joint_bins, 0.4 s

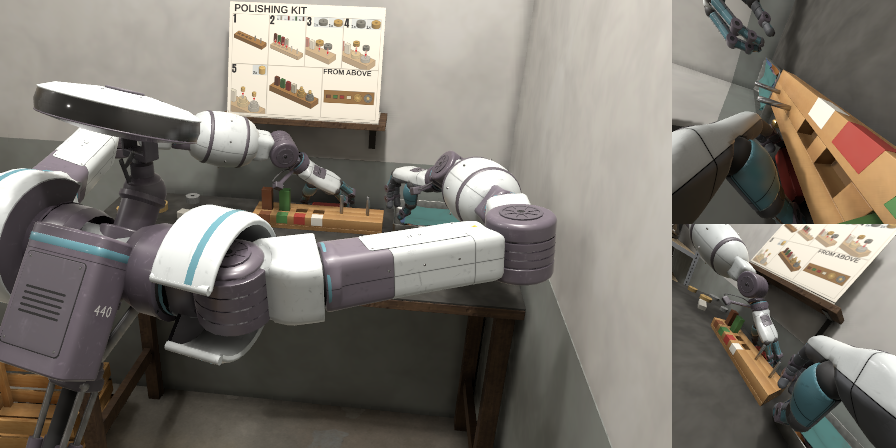R joints -46 122 78 89 128 -31 -40, 882 -249 909, 24 29 -93, 60 71 38, 25, tips 21 35 153, 30 80 155, 5 81 154. L joints 135 24 -112 73 92 -28 -33, 1001 4 827, 52 14 -84, -26 97 0, 111, tips 21 8 153, 30 -124 155, 6 -123 155. Torso joints 274. Base. Camera -619 -655 1582, 84 33 -43, 37 -93 3

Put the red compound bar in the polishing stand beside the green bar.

128 128 128 128 128 128 128 53 128 128 128 128 128 128 128 128 128 128 128 128 128 128 128 128 207 128 121 128 128 134 128 128 135 128 128 128 128 128
